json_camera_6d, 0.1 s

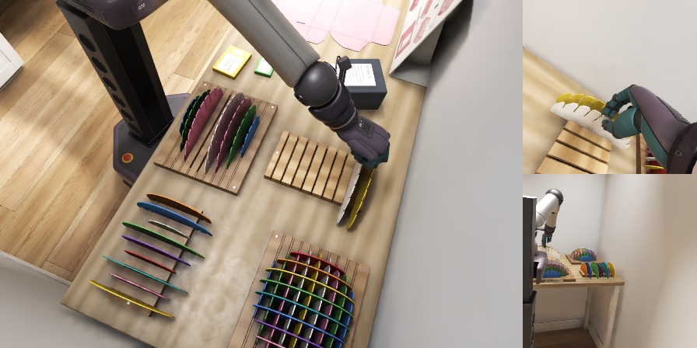R 226 -39 742, 10 48 87, 92 28 -26, 8, tips 15 35 124, 23 59 125, 7 58 126, -10 40 66, -21 39 60. Base. Camera 754, 3 -44 -90
{"arm": {"position": [0.226, -0.039, 0.742], "rotation": [0.368, -0.834, 0.411, 0.924, 0.278, -0.263], "gripper": 0.008, "thumb": [0.015, 0.035, 0.124], "index": [0.023, 0.059, 0.125], "middle": [0.007, 0.058, 0.126], "ring": [-0.010, 0.040, 0.066], "little": [-0.021, 0.039, 0.060]}, "base": [0.000, 0.000, 0.000]}

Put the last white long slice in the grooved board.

{"arm": {"position": [0.221, -0.036, 0.751], "rotation": [0.370, -0.833, 0.411, 0.923, 0.278, -0.266], "gripper": 0.008, "thumb": [0.015, 0.036, 0.124], "index": [0.023, 0.058, 0.125], "middle": [0.007, 0.058, 0.125], "ring": [-0.010, 0.040, 0.066], "little": [-0.021, 0.039, 0.060]}, "base": [0.000, 0.000, 0.000]}
